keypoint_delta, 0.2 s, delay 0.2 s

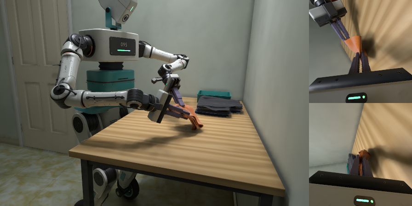R 143 253 887, 84 37 41, -38 92 -6, 10. L 139 239 1008, 31 62 -72, -25 79 56, 8. Base. Camera 1120, 0 22 98, 100 -2 0

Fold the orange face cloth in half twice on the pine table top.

R476509509495519496497508494 L473519507502495496500502502 B500500500
